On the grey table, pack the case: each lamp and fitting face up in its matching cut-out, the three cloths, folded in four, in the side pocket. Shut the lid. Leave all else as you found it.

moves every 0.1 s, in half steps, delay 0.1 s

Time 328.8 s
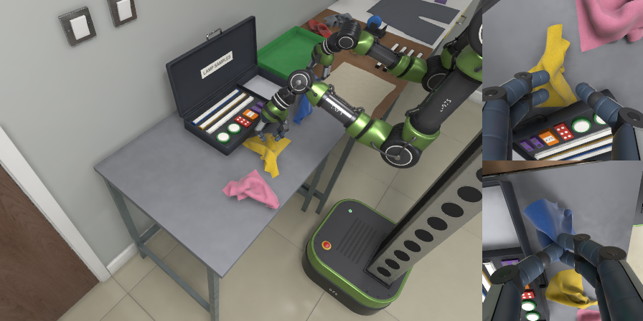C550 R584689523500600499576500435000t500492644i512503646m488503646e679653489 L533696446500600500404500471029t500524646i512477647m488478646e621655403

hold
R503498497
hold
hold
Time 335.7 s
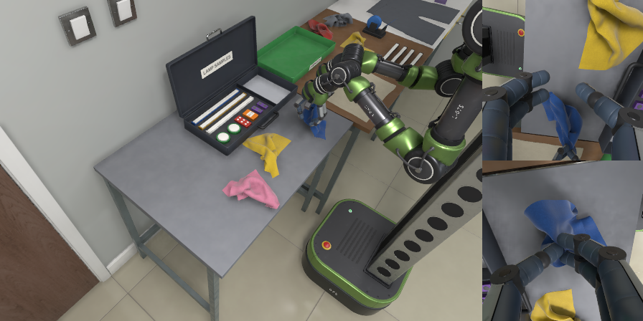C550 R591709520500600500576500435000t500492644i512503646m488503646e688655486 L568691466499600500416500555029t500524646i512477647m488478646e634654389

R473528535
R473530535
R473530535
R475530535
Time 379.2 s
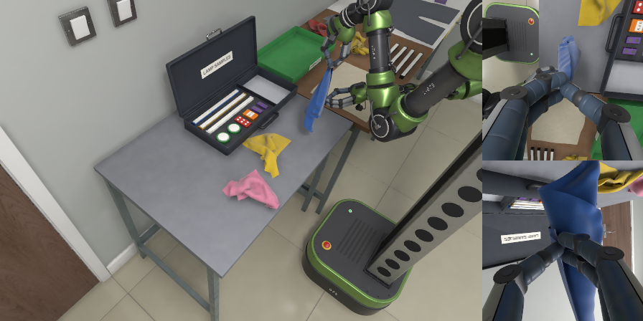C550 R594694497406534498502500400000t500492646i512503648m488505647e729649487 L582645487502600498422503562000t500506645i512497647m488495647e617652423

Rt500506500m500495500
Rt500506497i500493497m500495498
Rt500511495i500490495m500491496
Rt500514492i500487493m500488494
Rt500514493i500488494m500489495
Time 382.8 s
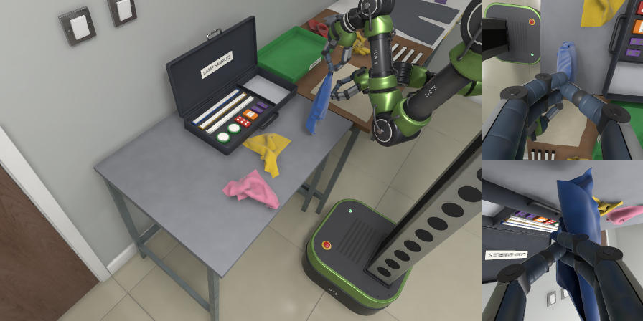C550 R601689503423560481526503403000t500495646i512503648m488503647e731648475 L584648485502600498422503562000t500506645i512497647m488495647e619653418

R523476520511470468500 L507512490
R524478518511470468500 L507512490
R524476518511472468500 L507514490
R525472515513474467500 L509516489
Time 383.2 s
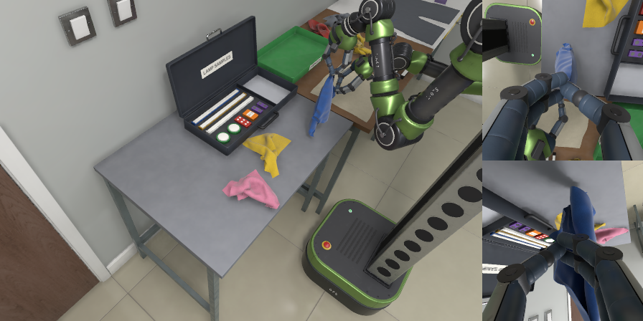C550 R605686507440575473542502409000t500495646i512503648m488503647e724650472 L585651484502600498422503562000t500506645i512497647m488495647e621654415

R525466515518474468500 L509520487
R527462513520476469500 L511522486
R527460513522476469500 L513526486
R526460511522478469500 L513526486
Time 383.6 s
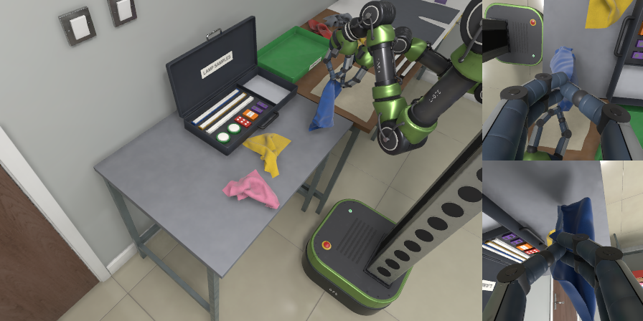C550 R610680510459587474555501417000t500495646i512503648m488503647e718652475 L586655482502600498422503562000t500506645i512497647m488495647e623654410

R526460511523478470500 L511528486
R524458512523478470500 L511528486
R524460512523478470500 L511528486
R524460512522478469500 L511526486
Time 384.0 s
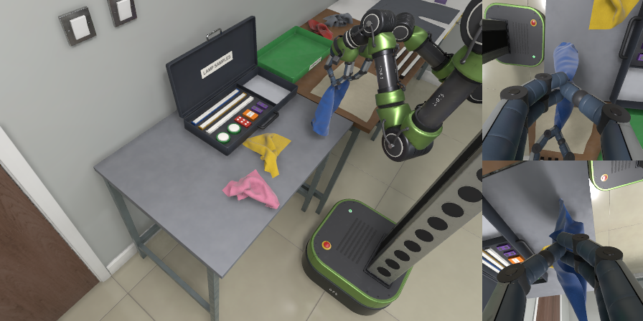C550 R614674512478596483566501425000t500495646i512503648m488503647e710654479 L588660480502600498422503562000t500506645i512497647m488495647e625655405

R524462512523480470500 L511526486
R524464510521480473500 L511524486
R519472507517484478500 L509520489
R514478504512490484500 L508514491
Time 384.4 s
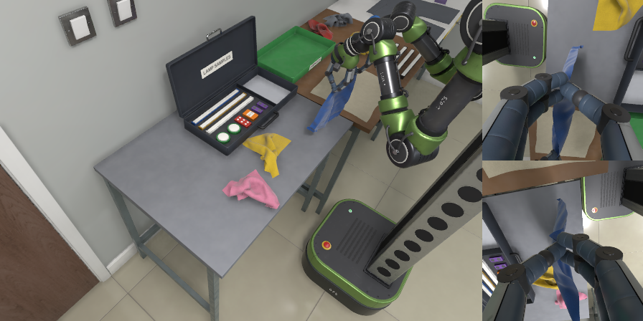C550 R619667515497600494575498434000t500495646i512503648m488503647e704655482 L589664478502600498422503562000t500506645i512497647m488495647e627655400

hold
R504494501503498495500
hold
hold
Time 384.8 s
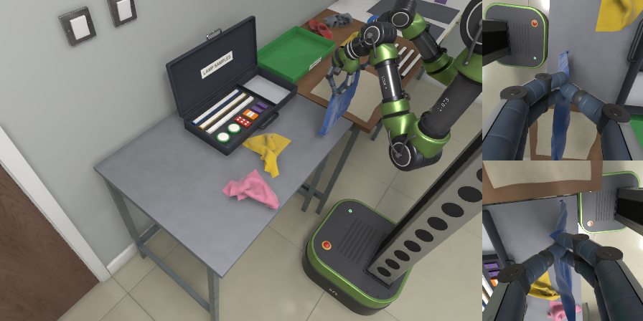C550 R620665516502600498577497436000t500495646i512503648m488503647e702655483 L590666477502600498422503562000t500506645i512497647m488495647e627655399

hold
hold
hold
hold
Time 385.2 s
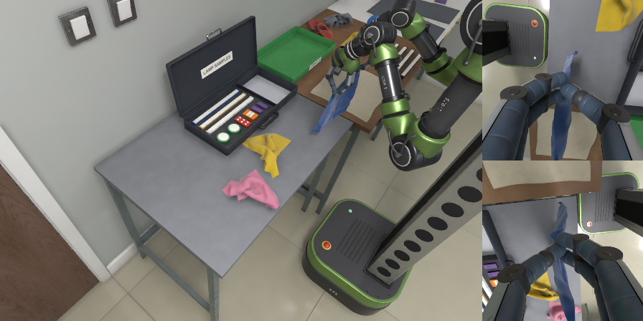C550 R620665516503600498577496436000t500495646i512503648m488503647e701655483 L590665477502600498422503562000t500506645i512497647m488495647e627655399

hold
hold
hold
hold
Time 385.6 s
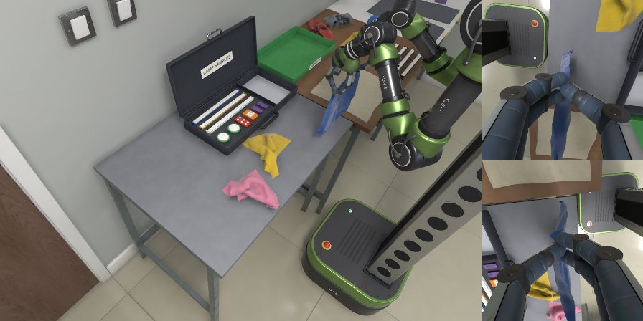C550 R620665516503600498577496436000t500495646i512503648m488503647e701655483 L590665477502600498422503562000t500506645i512497647m488495647e627655399

hold
hold
hold
hold
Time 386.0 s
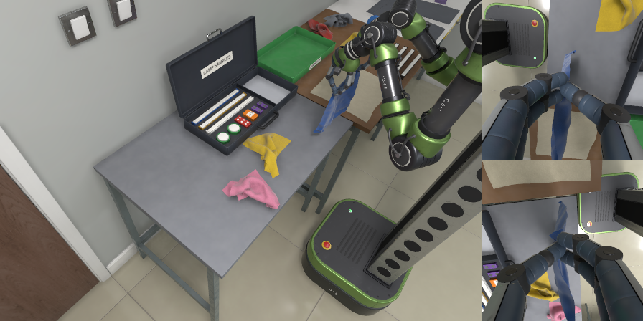C550 R620665516503600498577496436000t500495646i512503648m488503647e701655483 L590665477502600498422503562000t500506645i512497647m488495647e627655399

R508502491 L506502492
R516508485 L513508482
R529516473 L524514468
R539522463 L533520455
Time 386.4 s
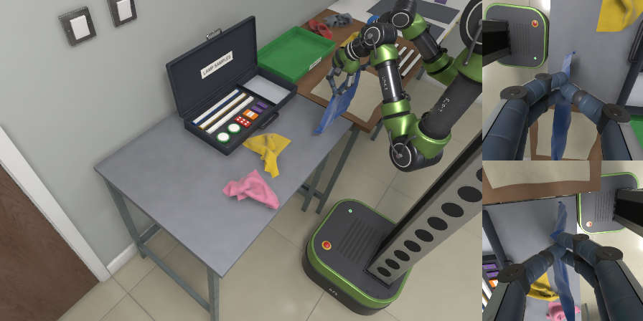C550 R621666514503600498577496436000t500495646i512503648m488503647e705655482 L591666476502600498422503562000t500506645i512497647m488495647e628655395

R547526455 L541526446
R552528449 L545530441
R552532451 L545532441
R551534454 L543536446
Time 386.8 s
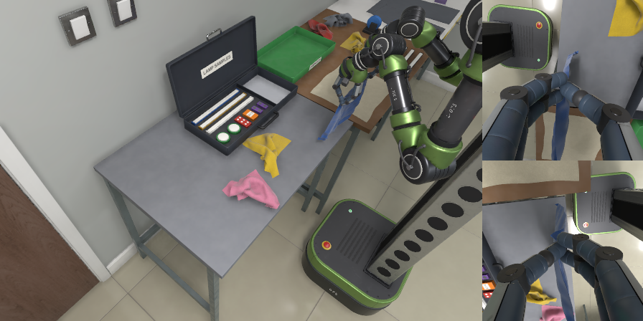C550 R629671507503600498577497436000t500495646i512503648m488503647e719653480 L598671467502600498422503562000t500506645i512497647m488495647e632653381

R546540459 L538540453
R540544465 L536544460
R535548471 L534548467
R532550474 L531550472
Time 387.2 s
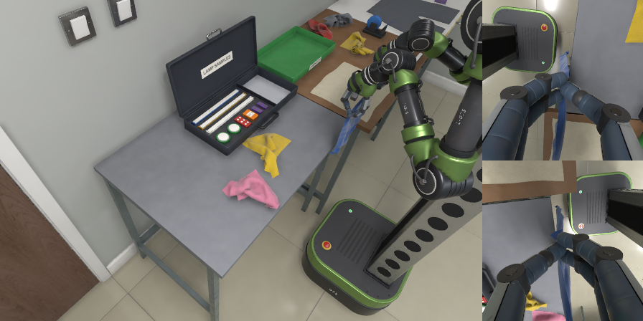C550 R637678500503600498577497436000t500495646i512503648m488503647e731649481 L604678459502600498422503562000t500506645i512497647m488495647e633650368

R525552480 L524552481
R515552487 L515552487
R503550497 L503552497
R492548507 L491548505
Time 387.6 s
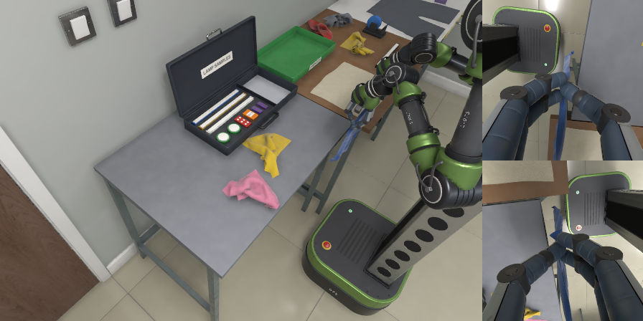C550 R641687496503600498577497436000t500495646i512503648m488503647e738646482 L608687456502600498422503562000t500506645i512497647m488495647e632648362

R480542516 L479542514
R471534523 L469534524
R463526530 L461526530
R456520536 L456518536
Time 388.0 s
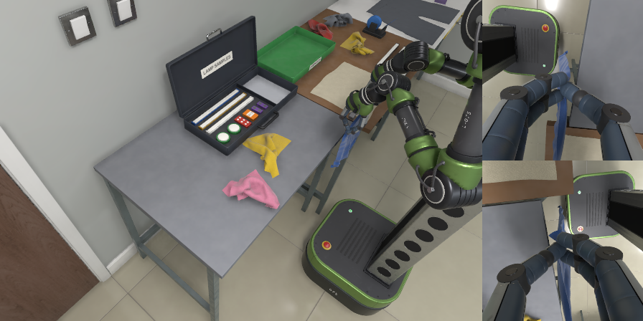C550 R637694499503600498577496436000t500495646i512503648m488503647e733648480 L605694459502600498422503562000t500506645i512497647m488495647e634649366

R453514539 L452514537
R451512539 L451512537
R449512540 L449512538
R449512540 L449510540
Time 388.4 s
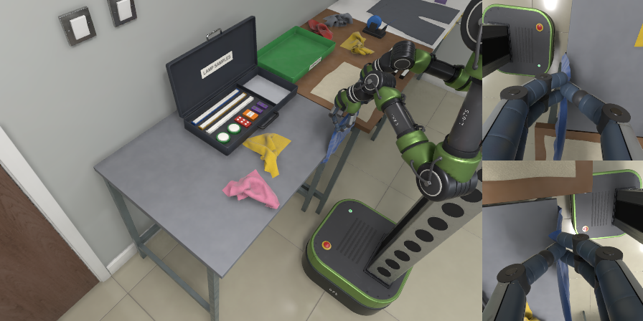C550 R629697506503600497577496436000t500495646i512503648m488503647e723651478 L596697465503600498422503562000t500506645i512497647m488495647e635652375

R451510539 L451510539
R451510539 L451512539
R451512539 L451512537
R451512539 L451512537
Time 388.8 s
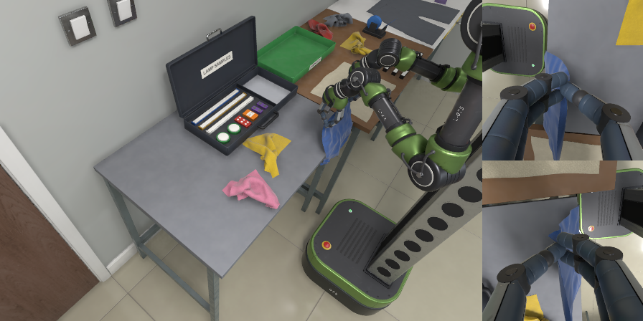C550 R620699513503600497577496436000t500495646i512503648m488503647e713654479 L587699472503600498422503562000t500506645i512497647m488495647e633654385

R451512539 L451512537
R451512539 L451512537
R451514539 L451512539
R453516539 L451514539
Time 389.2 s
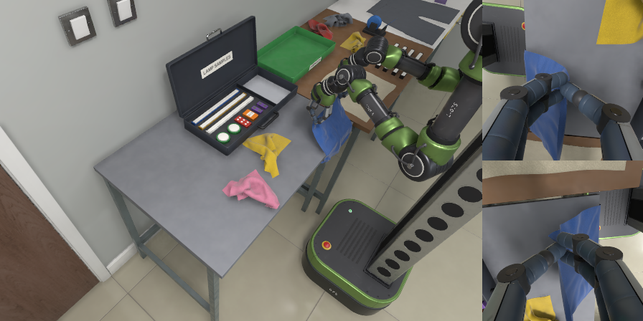C550 R611702520503600497577496436000t500495646i512503648m488503647e703655482 L579702479503600498422503562000t500506645i512497647m488495647e630655394

R454518536 L452518537
R454522534 L454522534
R456526534 L456526534
R456528534501500502500 L458528533
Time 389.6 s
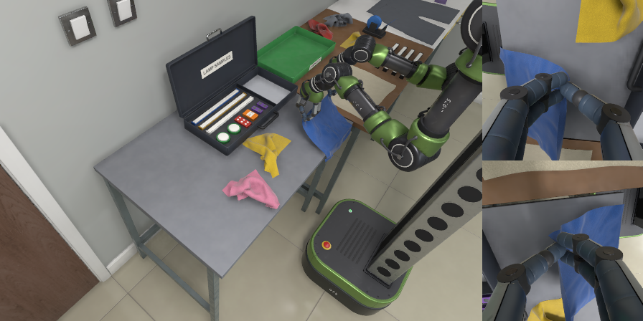C550 R603705527503600497577496436000t500495646i512503648m488503647e694655485 L570705486503600498422503562000t500506645i512497647m488495647e625655402

R458530535 L456530534
R458530535 L456530534
R460530533 L458528533
R463526530 L463526530
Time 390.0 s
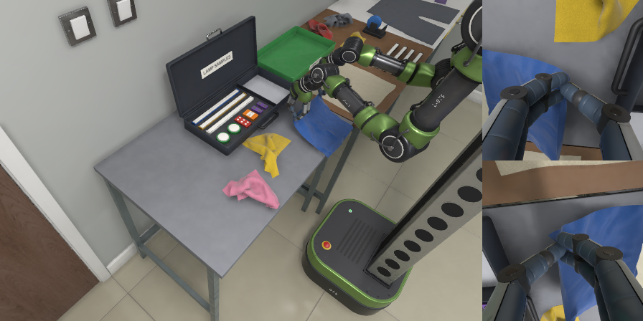C550 R595711533503600497577496436000t500495646i512503648m488503647e686654489 L562711492503600498422503562000t500506645i512497647m488495647e620654410

R469520524 L471520521
R480514516 L480514516
R490508507 L490508507
R497502503
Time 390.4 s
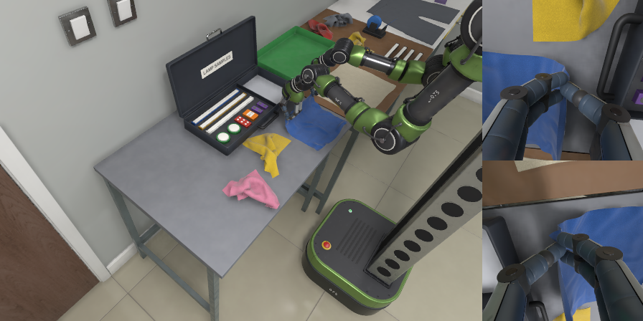C550 R590715537503600497577496436000t500495646i512503648m488503647e681653492 L557715496503600498422503562000t500506645i512497647m488495647e617653414

hold
hold
R509496495501500502500 L507496494501500502500
R516494489503500503500 L514494490503500503500
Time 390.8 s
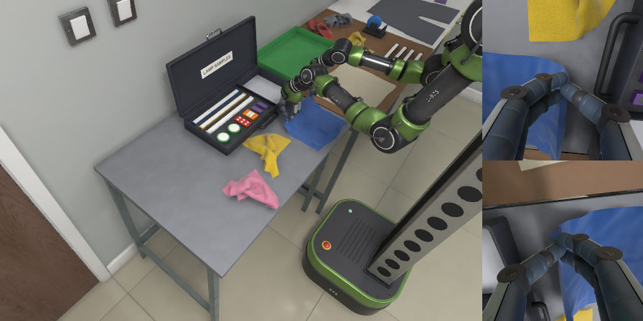C550 R589715537502600498577497436000t500495646i512503648m488503647e681653491 L557715496502600498422503562000t500506645i512497647m488495647e617653414

R527490479506500507500 L527488479506500507500
R538484472509500510500 L537486470509500510500
R548486465510500514500 L545488462510500514500
R551492462513500515500 L548492459511500516500
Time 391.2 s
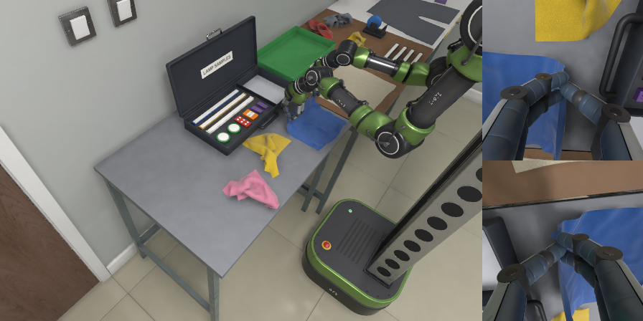C550 R594713534498600501577502436000t500495646i512503648m488503647e690655487 L561713493498600502422497562000t500506645i512497647m488495647e623655406

R553500460513500515500 L553500460511500516500
R553508460512500513500 L553508460511500516500
R553514460510500514500 L551514460512500513500
R551518460511500516500 L550518458512500513500
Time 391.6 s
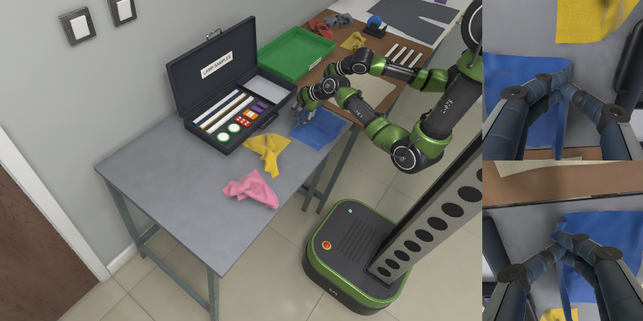C550 R603713527489599509576514437000t500495646i512503648m488503647e705655481 L570713486489599508423486562000t500506645i512497647m488495647e630655393

R549520461511500516500 L549522461512500513500
R546524464512500513500 L546524464511500516500
R542526467512500513500 L542526467510500514500
R541528469510500514500 L539528468510500514500
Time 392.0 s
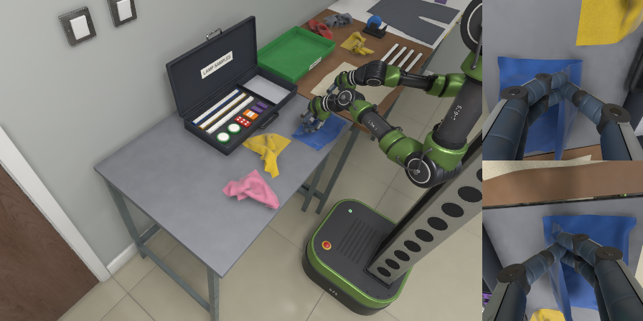C550 R611717521481597515575524438000t500495646i512503648m488503647e718653479 L578717480480597515424475560000t500506645i512497647m488495647e634653381

R539530470510500512500 L537530468510500512500
R537530470510500512500 L537530470510500512500
R534528473509500510500 L534528473509500510500
R531526476507500510500 L531526476507500510500
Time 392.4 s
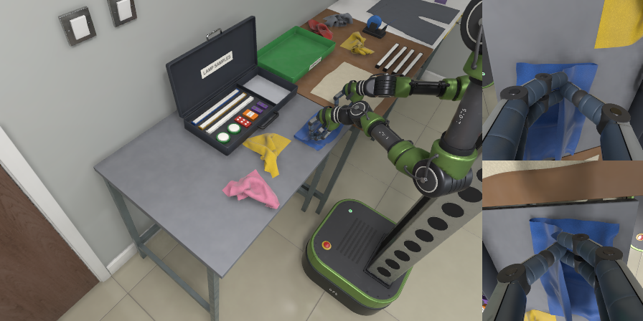C550 R617722516474594521572534440000t500495646i512503648m488503647e726650479 L584722475473594521426466558000t500505645i512497647m488495647e634651373

R527522479507500508500 L525522478507500508500
R524522483504500507500 L524520481506500507500
R522520483504500505500 L522520481506500505500
R521516486504500505500 L520518484504500505500
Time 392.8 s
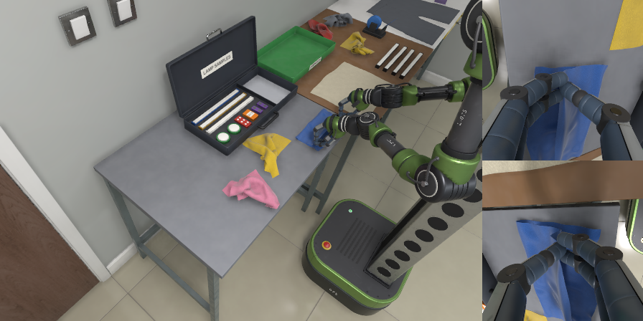C550 R621726513470592525571539441000t500495646i512503648m488503647e730649481 L588726472469592524428461557000t500505645i512497647m488495647e633650369

R518512489 L515514487
R512510490503500503500 L512510490503500503500
hold
R503502497
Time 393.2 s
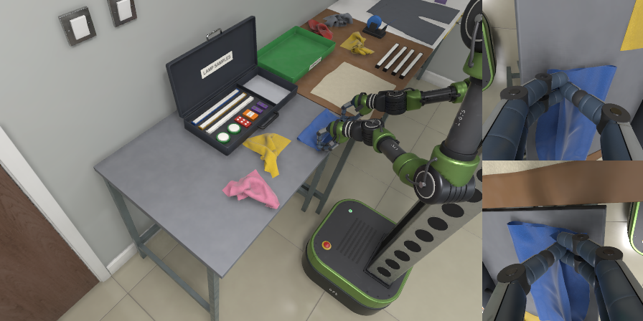C550 R624728511467591526570542442000t500495646i512503648m488503647e732648483 L591728470467590526429457556000t500505645i512497647m488495647e631650367

hold
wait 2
R502500499 L501500498
R503502497 L503500497
R507504494 L507502494
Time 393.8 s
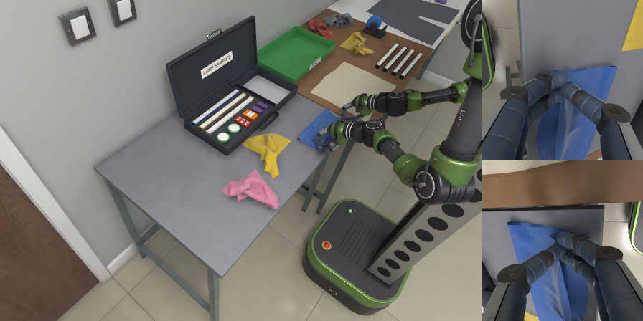C550 R624728510467591527570542442000t500495646i512503648m488503647e733648483 L591729469466590527429457556000t500505645i512497647m488495647e630650367

R508504491 L508504491
R509504489 L509506489
R509504489 L511506488
R510504491 L510504491
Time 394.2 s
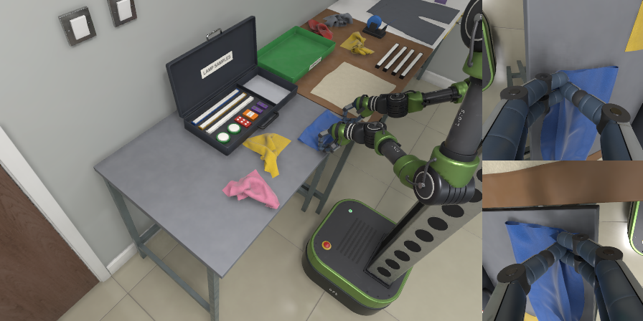C550 R625729509467591527570542442000t500495646i512503648m488503647e733648485 L592729468466590527429457556000t500505645i512497647m488495647e630649366

R507504494 L507504494
hold
hold
hold
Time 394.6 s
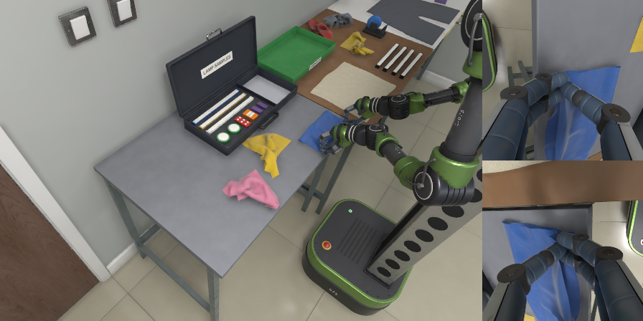C550 R626730508467591527570542442000t500495646i512503648m488503647e734648486 L593730467466590527429457556000t500505645i512497647m488495647e629649365

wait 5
Rt500510495i500491495m500492495 Lt500492496i500507496m500508496
Rt500499498i500502498m500502498 Lt500501498i500497498m500499498
Rt500488500i500513499m500511499 Lt500512500i500488499m500489499
Rt500485500i500513499m500512499 Lt500515501i500484500m500486500
Rt500484501i500516500m500516500 Lt500514502i500485501m500487501
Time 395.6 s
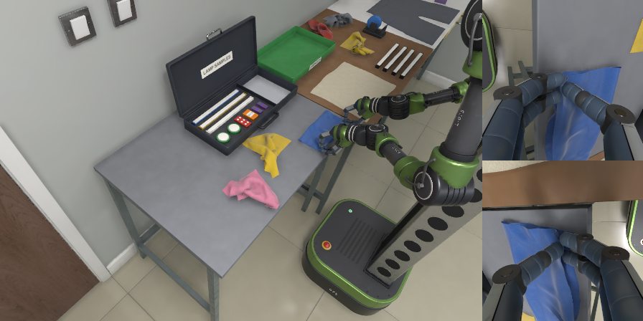C550 R626730508467591527570542442007t500487645i512511646m488511646e734648485 L593730467466590527429457556010t500514645i512488646m488487646e629649365

Rt500492500i500509500m500510500 Lt500507501i500492501
Rt500497500 Lm500497500
hold
hold
hold
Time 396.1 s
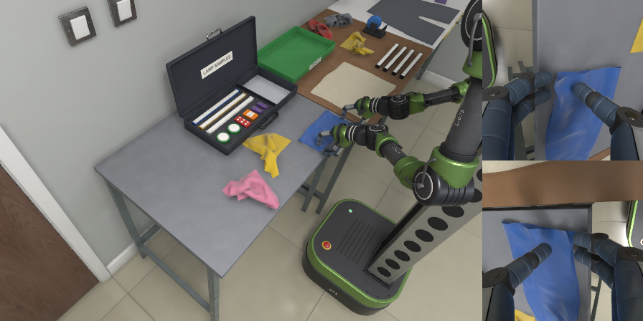C550 R626730508467591527570542442024t500479645i512520646m488520646e734648485 L593730467466590527429457556024t500521646i512480647m488480647e629649365

R502496499 L499496498498500499500
R502490499499500498500 L501490498
R504480501497500497500 L501480496497500497500
R506472500496500495500 L500472494496500495500
R505462503494500493500 L498462494496500493500
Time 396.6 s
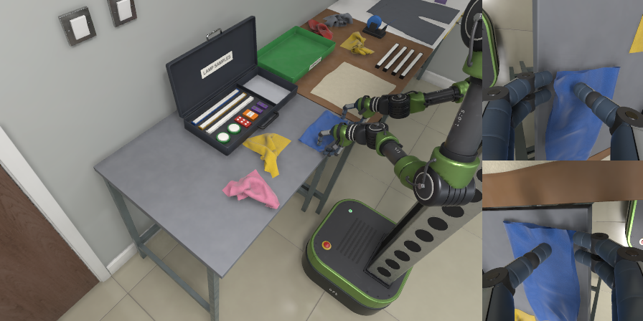C550 R626728508468591526570541442024t500479645i512520646m488521646e735647485 L593728467468591525428459556024t500521646i512480647m488480647e630648364

R501454504493502492500 L494454495493500492500
R492446509490504488500 L485446498490500488500
R487440512487504485500 L477440499487500485500
R482434516485506484500 L469434501487500483500
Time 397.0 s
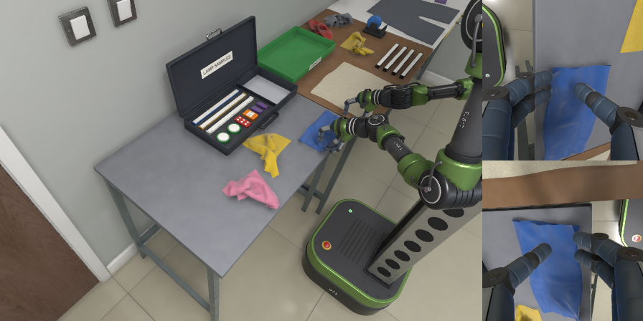C550 R627720509474594522571534439024t500479645i512520646m488521646e735647482 L592720466473594521426466558024t500521646i512480647m488480647e634648363

R478432517485506484500 L468430503487500483500
R478434517485506484500 L468432503487500483500
R480438516487504483500 L470438505487502483500
R485450513490504486500 L476452503490502486500
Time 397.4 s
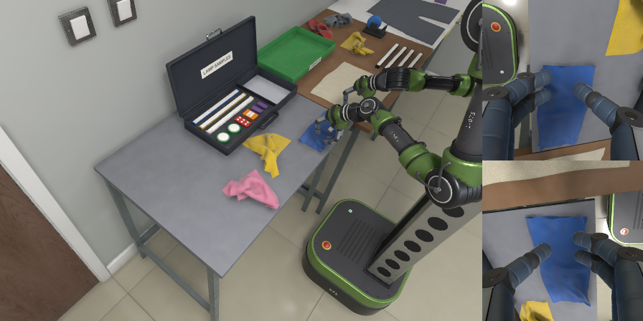C550 R623709512484598514572521434024t500479645i512520646m488521646e729650479 L587709466483598513423478560024t500521646i512480647m488480647e639649368

R488464508493502490500 L484466501491502492500
L492480500
R498490501 L498490499498500499500
hold
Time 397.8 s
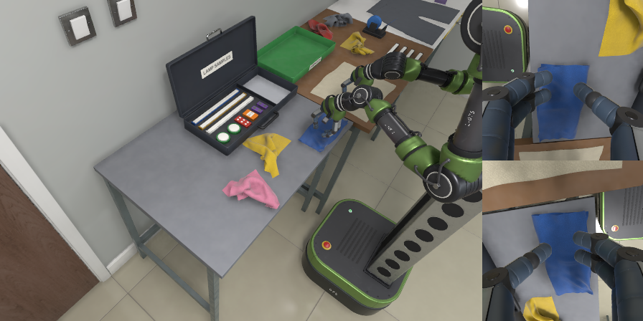C550 R621703513489599510572514432024t500479645i512520646m488521646e725651479 L584703466488599509423485562024t500521646i512480647m488480647e639650372

hold
hold
R498502499498506501500t500495500i500505500m500505500 L498498499
R494506495498512501500t500487500i500514500m500513500 L493496496499498498500
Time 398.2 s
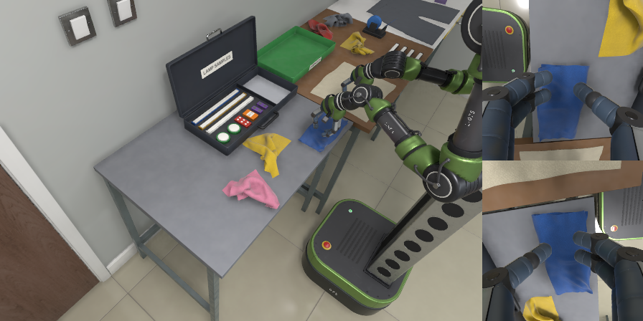C550 R621703513490599510572514432025t500479645i512520646m488521646e724651479 L584703466488599509423486562024t500521646i512480647m488480647e639650372

R487510491498522499500t500479500i500521500m500521500 L485494490
R482512487498530499500t500482500i500518500m500518500 L479490485499496498500
R478514483495536497500 L472488483498496499500
R476516482495540497500m500505500 L470488482497496497500
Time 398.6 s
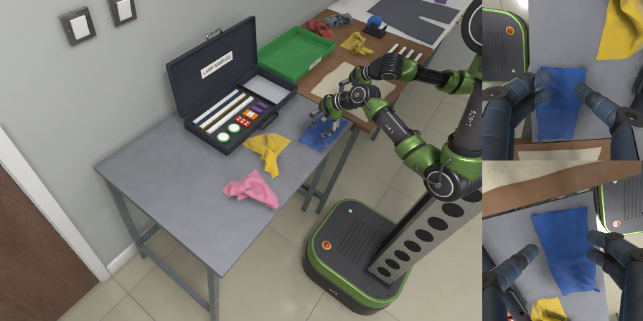C550 R619705512491599509562513422064t500459646i512540646m488540646e719653481 L581702464490599508422487561024t500521646i512480647m488480647e641651373

R475518480495542497500 L470486482497496497500
R474518481495542497500 L469486480497496497500
R474518481495542497500 L471486479497496497500
R475518480495542497500 L469486480497496497500
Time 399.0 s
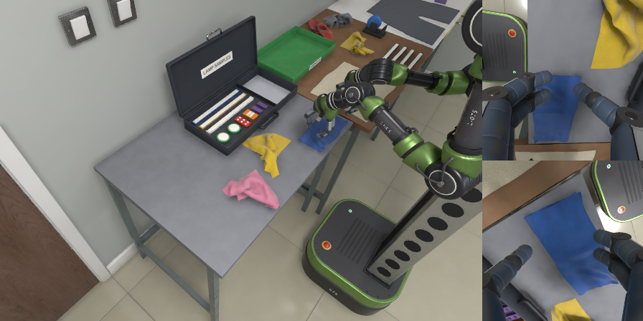C550 R615708508495600508541509409069t500456645i512542646m488543646e710654484 L576700461491599506420489559024t500521646i512480647m488480647e643651376

R476518482495544497500 L469486480497496497500
R476518482495544497500 L470486482497496497500
R476518482495544497500 L470486482497494497500
R476518482495542497500 L470486482
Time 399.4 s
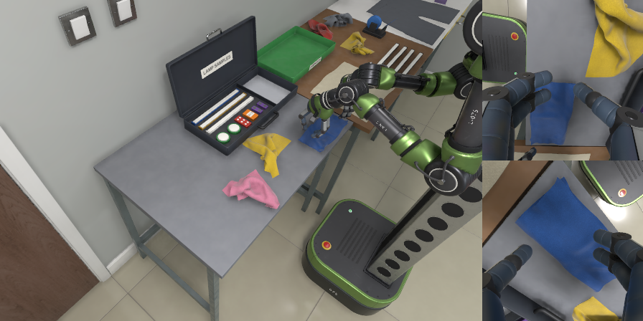C550 R610711505498600506516506401069t500456645i512542646m488543646e699655484 L570697458494600504418492557024t500521646i512480647m488480647e643652380

R478518481496542499500 L470484482499494496500
R478520483496542499500 L468482482497492497500
R481522485496542499500 L467478487497490497500
R483524486496542499500 L466476489498490499500
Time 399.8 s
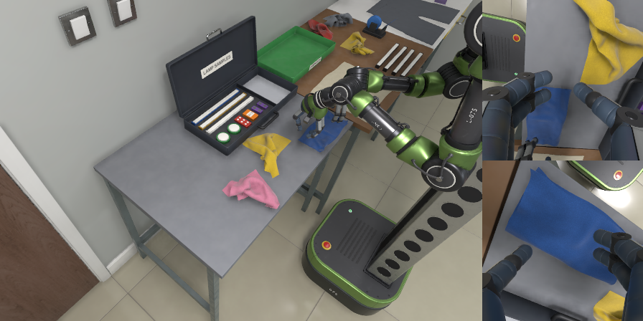C550 R606715502500600503490503401069t500456645i512542646m488543646e690655484 L565695455496600503416495554024t500521646i512480647m488480647e642653384

R485526486496544501500 L464474490499488498500
R485526486496544501500 L464474490499488496500
R485526486496544501500 L464474490497488497500
R486526487496542501500 L464474492497488497500
